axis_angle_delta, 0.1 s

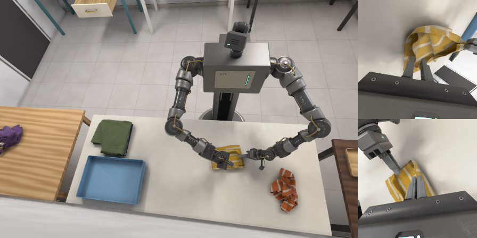R 547 23 908, 1 56 -83, 97 -19 -11, 2. L 473 105 837, -2 -74 -67, 7 -67 74, 17. Base. Camera 859 -123 2270, -41 -16 -90, -11 99 -12

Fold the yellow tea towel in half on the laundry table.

right rotation: -0.83 -0.45 0.34 0.1; gripper: 0.3
left position: 0.0 1.8 0.5; rotation: 0.01 0.65 0.76 2.8; gripper: 2.5
base: 0.0 0.0 0.0
